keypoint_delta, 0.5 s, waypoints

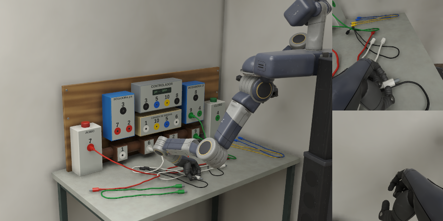R 530 471 2005, 29 84 47, 75 -50 43, 13, tips 17 27 106, 17 67 107, 6 43 74, -10 40 66, -21 39 59. L 148 772 1666, 41 87 -27, -55 0 -84, 1, tips 18 -36 106, 18 -61 108, 6 -43 69, -10 -40 62, -20 -40 56. Base. Camera 769, 0 26 97, 100 -1 0

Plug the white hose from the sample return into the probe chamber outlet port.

R500500500497502497504497501t500499500i500500500m500500501r500501499l500500500 L499445506503499502498499495t502481488i504520487m500500494r500500496l499499496 B501500500
